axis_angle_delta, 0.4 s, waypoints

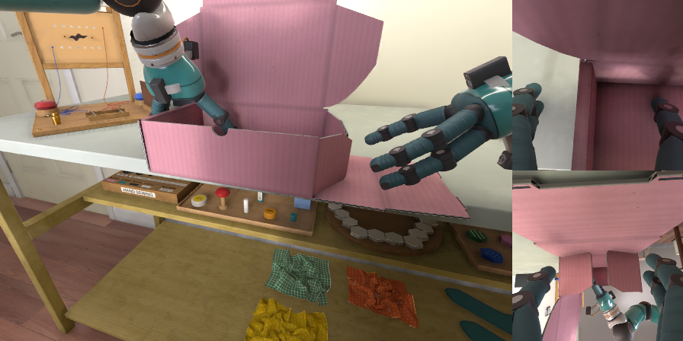R 514 -45 824, 1 84 -54, -100 2 0, 109, tips 0 -61 149, 12 65 148, -12 65 149. L 564 254 806, 50 2 -87, -2 -100 -4, 126, tips 0 74 146, 12 -74 147, -12 -74 147. Base. Head 17 25. Camera 183 27 935, 86 26 -43, 29 -96 0

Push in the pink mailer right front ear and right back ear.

right position: 0.0 0.0 0.0; gripper: 12.6; thumb: 0.0 -1.7 -0.6; index: 0.0 1.5 -0.5; middle: 0.0 1.5 -0.6
left position: 0.0 0.0 0.0; thumb: 0.0 0.0 0.0; index: 0.0 0.1 0.0; middle: 0.0 0.1 0.0
base: 0.0 0.0 0.0
head: -0.1 0.0
